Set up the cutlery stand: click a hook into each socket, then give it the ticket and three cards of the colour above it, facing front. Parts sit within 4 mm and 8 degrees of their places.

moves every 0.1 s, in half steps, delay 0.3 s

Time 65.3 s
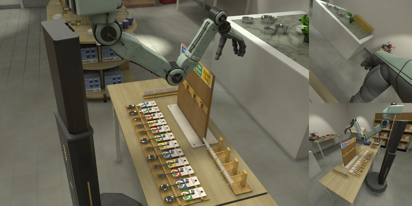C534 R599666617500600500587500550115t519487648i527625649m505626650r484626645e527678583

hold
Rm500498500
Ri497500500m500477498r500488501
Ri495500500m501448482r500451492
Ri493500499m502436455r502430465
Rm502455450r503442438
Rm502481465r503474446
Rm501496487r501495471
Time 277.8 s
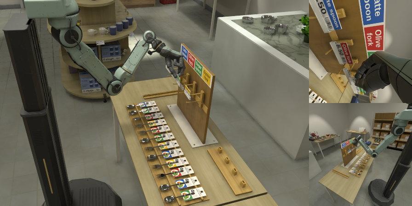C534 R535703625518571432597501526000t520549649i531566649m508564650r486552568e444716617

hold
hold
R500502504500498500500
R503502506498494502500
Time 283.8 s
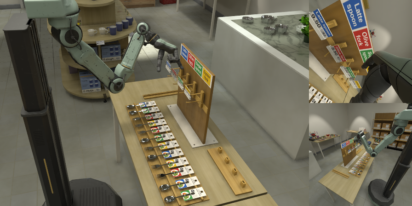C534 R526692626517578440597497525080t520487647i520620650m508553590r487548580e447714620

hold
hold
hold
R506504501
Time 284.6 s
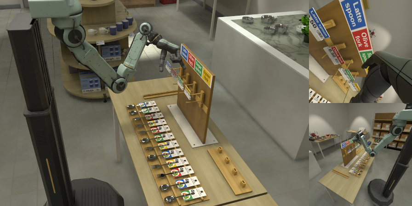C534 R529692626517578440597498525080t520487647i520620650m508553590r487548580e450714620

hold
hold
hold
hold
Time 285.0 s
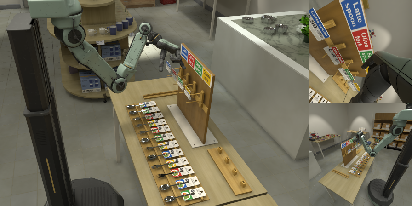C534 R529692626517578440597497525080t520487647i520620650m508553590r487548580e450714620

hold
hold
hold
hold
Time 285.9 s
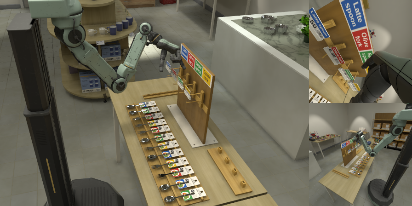C534 R529692626517578440597498525080t520487647i520620650m508553590r487548580e450714620

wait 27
R508504483502498496500t500508501i500499500
R519508462505498491500t500511501i500496500
R528514433510496483500t499513501i499493500
R534520410514494477500t499511500i499495498
R531520397516494474500t500511500
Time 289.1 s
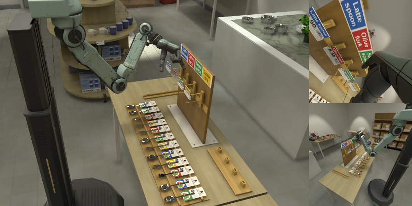C534 R530692625519578441597496525077t520489648i520618650m508553590r487548580e449715619

R522518393516492472500t500510499i500496499
R512518396516492472500t500510494i500494500
R505520399517494472500t501511486i500491496
R499524404517496472500t502510482i500490490
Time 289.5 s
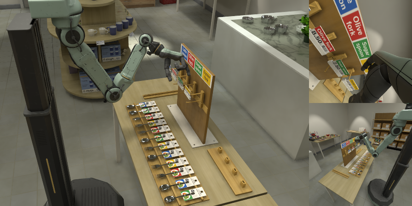C534 R537696608532580449594480527057t519505649i519609650m508553590r487548580e443722604

R495528406516496474500t502505488i502490485
R493540408516496474500t501505493i502491485
R494554412516496474500t501507498i503491491
R499566426514498475500t501510499i502491496
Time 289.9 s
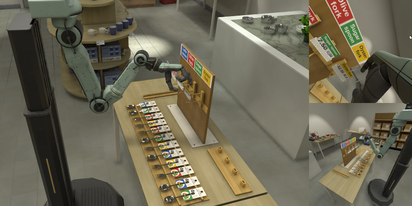C534 R540701586550578462586458528036t521520635i519598645m508553590r487548580e427729590

R507574443512498475500i501490499
R513570469508498473500t500505500i501490500
R515556493503500470500i501490500
R515540509501502468500t500505500i501495500
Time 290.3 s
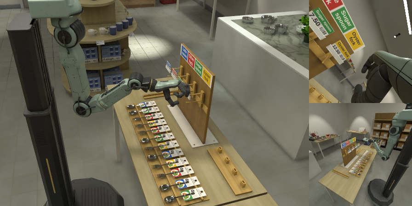C534 R540711568565571473576439524022t522528629i523586631m508553590r487548580e408731586

R512524517501506470500t500507500i501496500
R508512521502510474500t500498499i500498499m500500499
R506504520502510480500t500497499i500498500
R503502514503508486500t500501500
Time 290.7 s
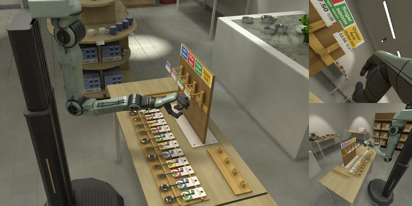C534 R544723565579556477560423521010t522534629i524574631m508553590r487548580e399731589

R501504508503508492500t500503500m500500501
R500510504506510495500t500504500m500500501
R502508504506510495500t500504500e500500498
R501504508503510494500t500503498i500496498m500500499r500500499
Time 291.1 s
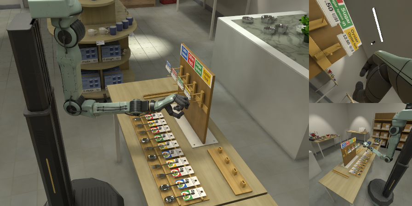C534 R545724568585544471549414516008t522535629i524572630m508553589r487548580e396731589

R499508510507516493500t500499500i499500500m499500500r500500501
R497514508511522493500t500499500i500501500m499500500r500500501
R493528507516526497500t500503499i500498499m500500499r500500499
R488536505520528502500t500501500i500501500m501500500r500500499
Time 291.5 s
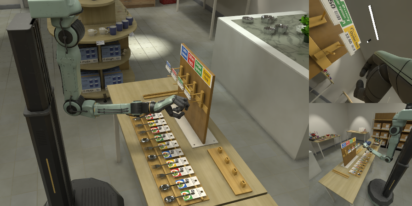C534 R545727569585541467546412509003t523540628i524571630m508553590r487548579e396731588

R486544505523528508500t500501501i500501501
R486548505523528512500m500500501r500500501
R484548503523526514500
R482550506525524514500
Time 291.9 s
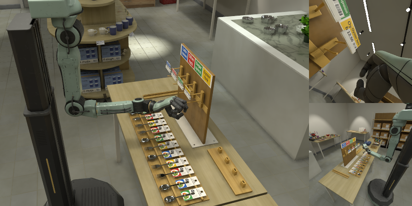C534 R543732570579544456544411490001t522541627i524570630m508553589r487548579e397731587

R481550508525524514500
R481548510528524516500
R481548512528522517500
R477548516528520517500
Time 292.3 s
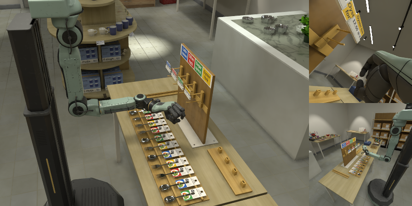C534 R539744571565559452547419465003t523540629i524572631m508553590r487548580e401731587

R476546518528520516500
R476544522528522517500
R474544526528522517500
R473542531528520517500
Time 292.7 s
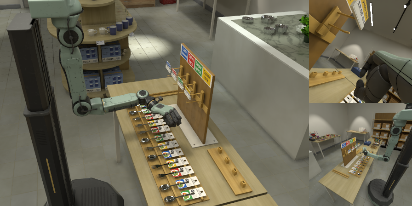C534 R534756574549575456548435441003t523540629i524572631m508553590r487548580e406731588

R471540533528518519500
R469538537528518519500
R468538541528520519500
R468536543526520520500
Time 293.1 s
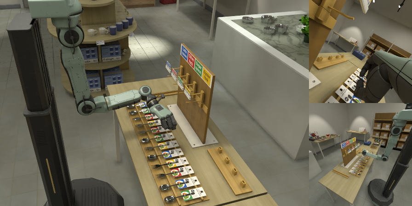C534 R527766580532589467544455422003t523541629i524572631m508553590r487548580e411731590

R468536545526520520500
R468544547526520522500
R471546539522518518500
R482542522513512511500
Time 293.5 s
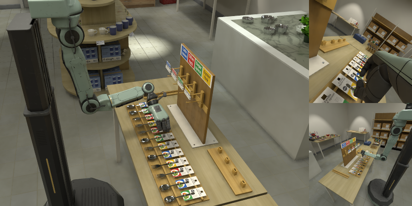C534 R519775590515597483536478409003t523541629i524572631m508553590r487548580e416731593

R491532509507506505500
hold
R500502500
hold
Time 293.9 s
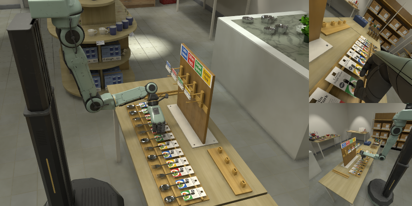C534 R512785598502600496526496403003t523541629i524572631m508553590r487548580e420730595

hold
R502510500
R502522498
R502536498
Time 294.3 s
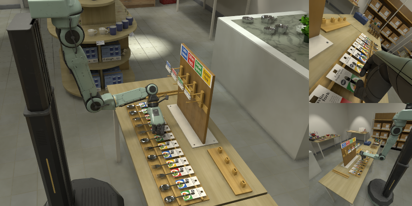C534 R512787599501600497525497403003t523541629i524572631m508553590r487548580e420730595

R502542498
R502532498
R500518500t500502500i500498500
R500508500t500506500i501495500
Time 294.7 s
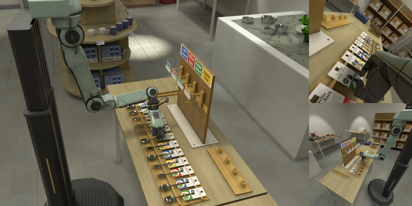C534 R512793598501600497525497403003t523541629i524572631m508553590r487548580e421730595

R500504500
Rt499501500i500495500
Ri499500500
Rt500502498i500498498m500500499r500500499
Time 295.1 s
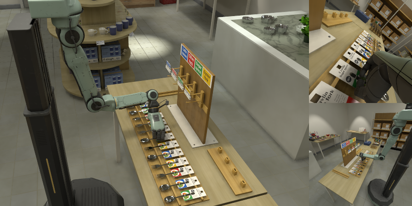C534 R512796598501600497525497403000t522544629i525568631m508553590r487548580e421730595

Rt501505497i501496497m500500496r500500496
R498504500t501506497i501495497
R498502500m500500496r500500496
R498496500m500500496r500500497
R498486500500500500500m500500496r500500497
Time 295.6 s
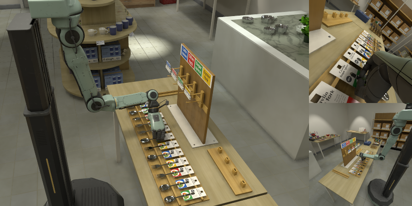C534 R512797598501600497525497403000t522544628i525568630m508553588r487548578e421730595

R500460500502500496500m500500496r500501497
R502440502503500492500
R507444505504500482500m500500496r500501497
R511458509507500471500
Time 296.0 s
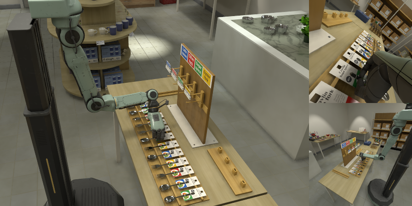C534 R512795598501600498525497403000t522544629i525568630m508553583r487548574e421730595

R511468511511500467500m500500497r500501497
R513472513513500463500m500501498
R513474513511500463500
R511476513511500463500m500501499r500501499
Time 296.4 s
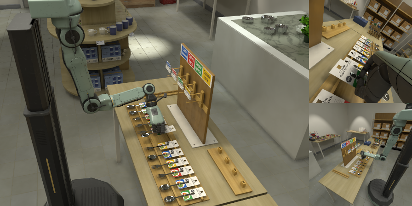C534 R514784600515599502525498403000t522544629i525568630m508553578r486550570e415731593

R511476513511500463500
R513476513513500463500
R513476513513500463500
R513476513511500463500
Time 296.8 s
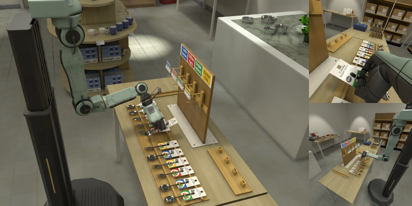C534 R518777603542590510524500403000t522544629i525568630m508554576r486551568e406731589

R513474513511500463500
R511474515513500463500
R510472517511500463500
R512470519511500463500
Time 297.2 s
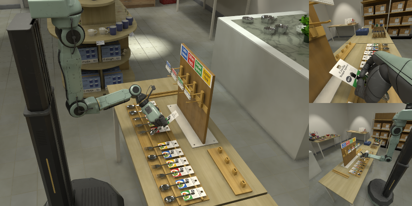C534 R522771606565574517524502403000t522544629i525568630m508554576r486551568e398731585

R512470519513500463500
R510470519513500463500
R510468519511500463500
R512468519511500463500
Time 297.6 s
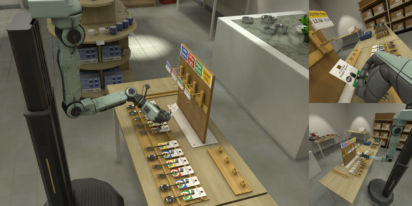C534 R525764610583551523525503403000t522544629i525568630m508554576r486551568e395731582

R514470519513500463500
R516472519511500465500
R524476520509500471500
R532482519506500479500
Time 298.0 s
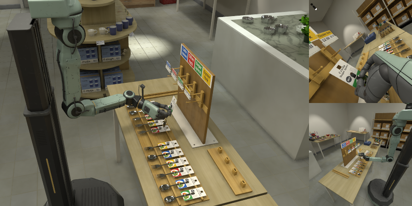C534 R528756615593524526526504404000t522544629i525568630m508554576r486551568e395731582

R531490513503500490500
R523496508
R512498503
hold
